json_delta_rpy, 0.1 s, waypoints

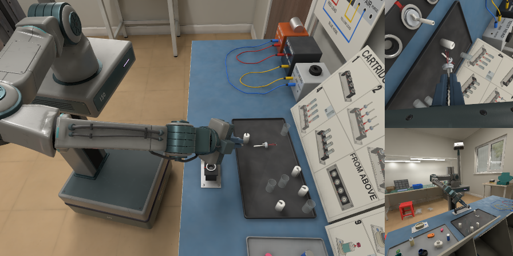R 629 -152 102, 58 54 -61, 20 63 75, 3. Base. Camera 617 -579 652, -18 63 -76, 97 22 -4

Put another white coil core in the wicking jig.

{"arm": {"position": {"x": -13.0, "y": -5.0, "z": 5.5}, "rotation": {"roll": -9.5, "pitch": -8.9, "yaw": 14.8}, "grip": 0.00}}
